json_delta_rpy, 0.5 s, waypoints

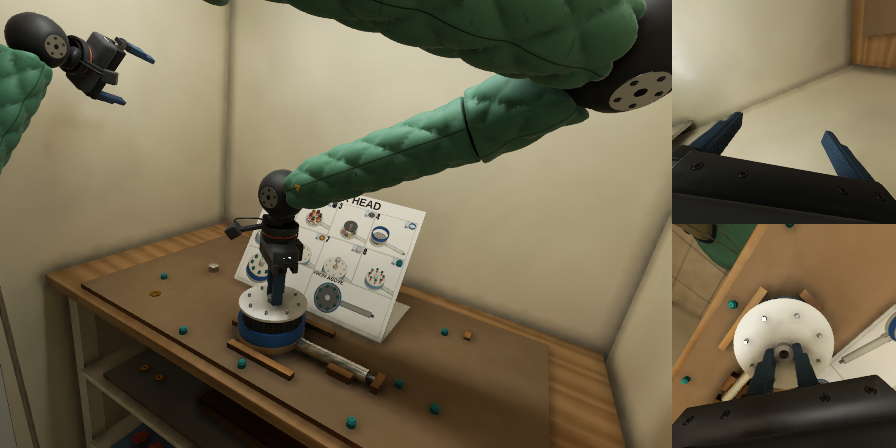R 405 -427 107, 0 0 -100, 92 38 0, 25. L 665 -44 473, 93 -31 -22, 0 58 -82, 110. Base. Camera -244 -488 486, 95 -6 -32, -2 -99 12

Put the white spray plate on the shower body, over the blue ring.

{"right": {"position": {"x": 0.0, "y": -0.1, "z": -11.8}, "grip": 0.14}, "left": {"position": {"x": -0.1, "y": -0.1, "z": 0.1}, "rotation": {"roll": 0.0, "pitch": 0.1, "yaw": 0.0}}}
